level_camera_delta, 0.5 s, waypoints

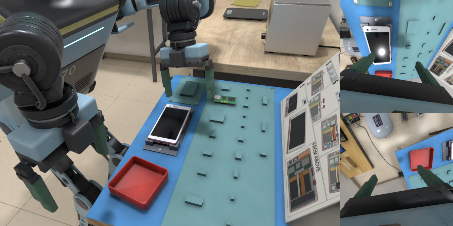R -160 316 259, 0 100 0, 45 0 89, 110. L 35 354 545, 10 95 -28, 86 -22 -46, 110. Base. Camera 468, -2 61 79, 100 4 0

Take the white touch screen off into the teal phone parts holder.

R497499496501504499500 L474506561532478515500
